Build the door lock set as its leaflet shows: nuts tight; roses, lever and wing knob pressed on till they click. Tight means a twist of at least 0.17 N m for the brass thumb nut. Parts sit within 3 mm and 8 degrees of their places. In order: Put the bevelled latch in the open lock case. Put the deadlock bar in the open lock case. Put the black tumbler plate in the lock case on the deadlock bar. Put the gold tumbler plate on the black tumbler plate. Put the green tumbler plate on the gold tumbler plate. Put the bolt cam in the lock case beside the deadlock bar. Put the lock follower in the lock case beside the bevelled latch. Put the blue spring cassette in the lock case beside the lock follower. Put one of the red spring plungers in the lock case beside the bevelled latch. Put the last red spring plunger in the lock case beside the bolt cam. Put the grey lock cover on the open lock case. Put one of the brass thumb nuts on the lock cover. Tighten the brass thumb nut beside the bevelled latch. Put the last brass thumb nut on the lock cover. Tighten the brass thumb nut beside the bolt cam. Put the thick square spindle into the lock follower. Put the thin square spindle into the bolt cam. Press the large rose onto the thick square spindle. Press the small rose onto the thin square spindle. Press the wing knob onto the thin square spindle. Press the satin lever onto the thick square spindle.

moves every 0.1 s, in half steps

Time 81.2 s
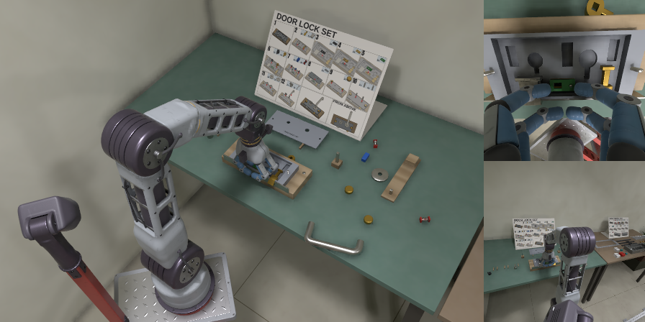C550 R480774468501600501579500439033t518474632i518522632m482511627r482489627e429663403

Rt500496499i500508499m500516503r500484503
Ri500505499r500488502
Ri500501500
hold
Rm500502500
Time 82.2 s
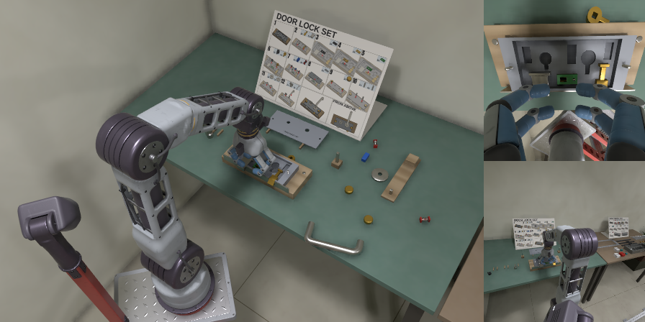C550 R477766471500600500580500440033t518475631i518524631m482523630r482477630e427662401

R428462569493484501500t500501500i500499500r500502500
R412482581492482503500t500501499i500495498m500496499r500505498
R407496586492482503500t500501500i500499500m500500501r500500501
R407502588492482503500t500502500i500498500m500498500r500501500
R407500588492480503500i500502501m500502501r500497501
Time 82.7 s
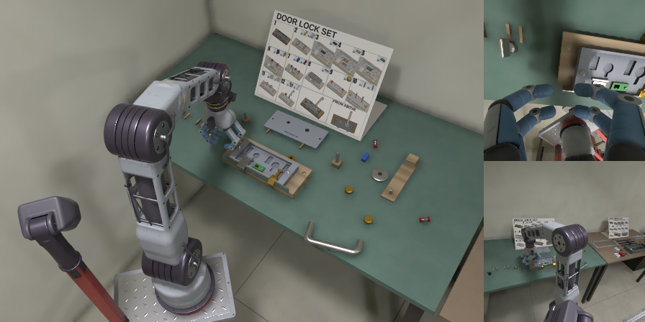C550 R457762489500600494588497452028t518477630i518521630m482521630r482479630e428663410

R406502590492480503500r500498500
R406502590494480504500
R406502590493482506500
R405500587493482506500
R407502588493482506500
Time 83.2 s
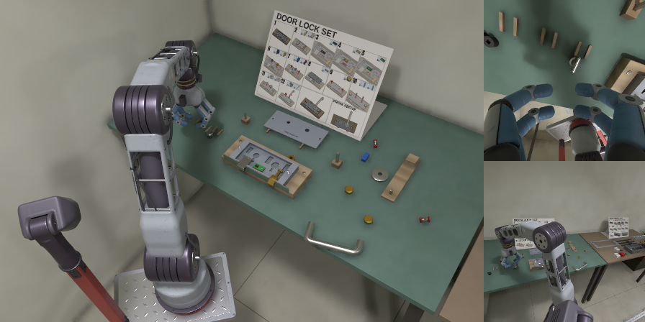C550 R432762512499599486595497469029t518477631i518522631m482522631r482477631e426668432

R407502588493480506500
R406502590493480506500
R411508583494482504500
R419524574496484505500
R441540555498488505500
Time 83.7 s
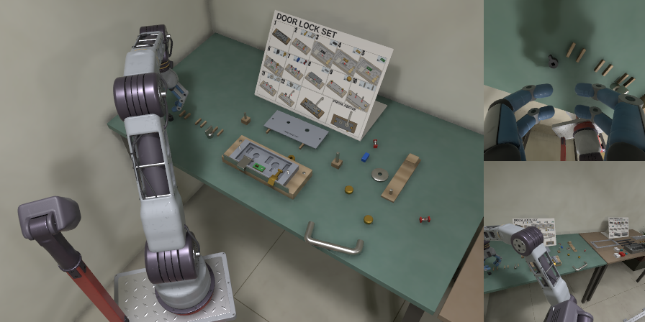C550 R407765535498598480599499486029t518477631i518522631m482522631r482477631e418680455

R470552528
R492544509
R499522502500500500500
R500506500
hold
hold
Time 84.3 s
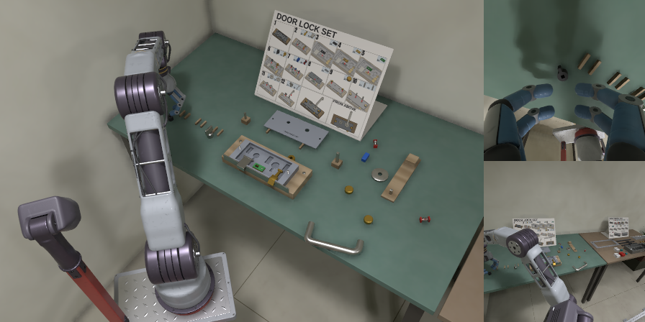C550 R405772538498598479599500488029t518477631i518522631m482522631r482477631e417684460

R499520497
R497540497500502500500
R496550498
R498542499
R498526499
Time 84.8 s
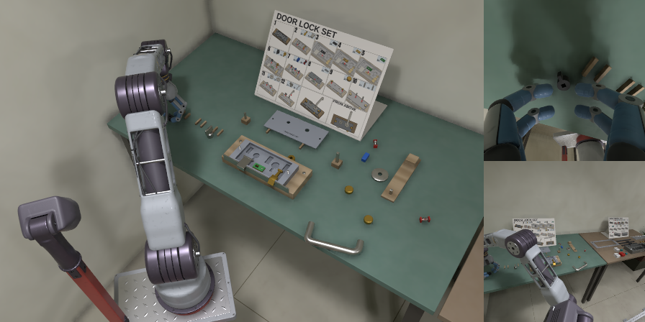C550 R405781537497598479599500487029t518477631i518522631m482522631r482477631e416685462

hold
hold
hold
Rt500504500i500497500m500496500r500503500
Rt500506500i500495500m500495500r500505500
Ri500495500m500495500
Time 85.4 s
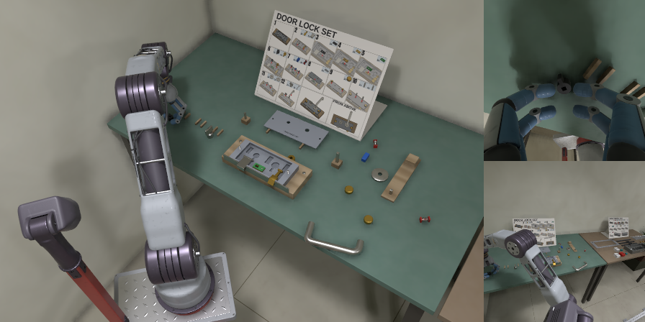C550 R404782537497598479599500487024t518481630i518520631m482520631r482479631e416685463

Rt500503500i500495500m500495500r500505500
Rt500502500i500495500m500495500r500505500
Rt500502500i500495500m500495500r500505500
Rt500499500i500499500m500495500r500505500
Rt500498500m500495500r500505500
